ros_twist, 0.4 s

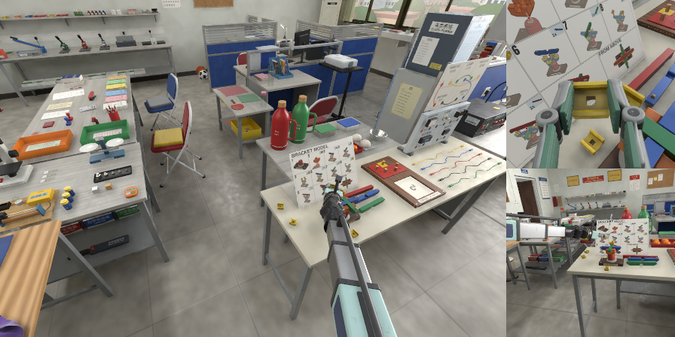R 895 183 186, 95 6 -31, 7 -100 1, 31. Base. Camera 33 205 926, 71 32 -63, 42 -91 0

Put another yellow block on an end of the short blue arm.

twist: {linear: {x: 0.026, y: -0.069, z: 0.014}, angular: {x: -0.08, y: -0.12, z: 0.50}}
gripper: {position: 0.000}
cmd_vel: {linear: {x: 0.000, y: 0.000}, angular: {z: 0.000}}
